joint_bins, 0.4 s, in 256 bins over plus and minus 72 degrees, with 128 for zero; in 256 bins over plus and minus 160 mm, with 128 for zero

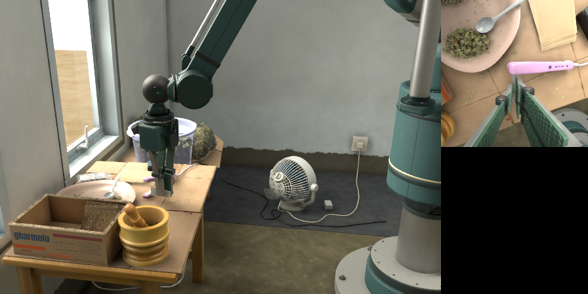R joints -64 58 149 0 90 -139, 412 795 47, 0 0 -100, 39 -92 0, 6. Torso joints 16. Camera -703 1375 642, 76 -54 -35, -58 -81 0

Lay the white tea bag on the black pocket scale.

128 117 122 127 125 127 6 128
